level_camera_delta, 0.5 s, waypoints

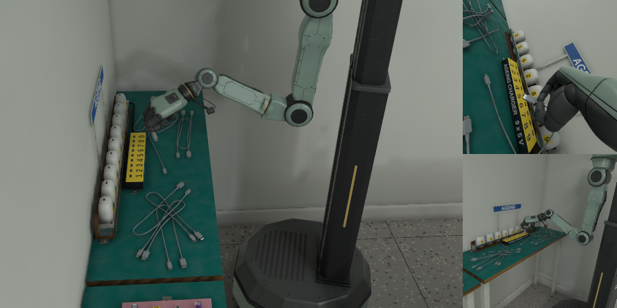R -243 1007 1624, -55 83 6, -58 -33 -74, 0, tips 22 46 129, 25 63 131, 8 54 76, -14 51 68. Base. Camera 1114, 2 56 83, 100 -4 0

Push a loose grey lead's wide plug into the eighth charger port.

R454472528536471543500t501508496i501492495m500500500r500500500 B500500500
